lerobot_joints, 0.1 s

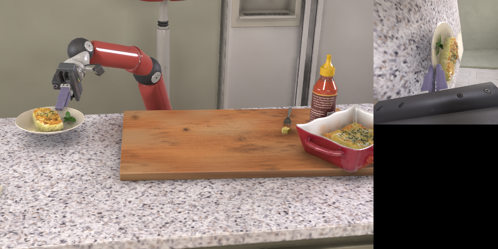R joints 60 27 -39 49 48 55 56, 241 -675 970, 41 -77 -48, 23 -43 87, 4. Torso joints 177. Camera 1378 -1651 1539, -54 75 -39, 80 59 2
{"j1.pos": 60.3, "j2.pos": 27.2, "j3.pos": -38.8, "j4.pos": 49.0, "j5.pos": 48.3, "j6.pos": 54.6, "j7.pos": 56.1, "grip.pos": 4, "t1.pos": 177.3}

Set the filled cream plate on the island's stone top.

{"j1.pos": 64.1, "j2.pos": 28.8, "j3.pos": -37.6, "j4.pos": 47.1, "j5.pos": 50.9, "j6.pos": 55.0, "j7.pos": 54.0, "grip.pos": 0, "t1.pos": 177.4}
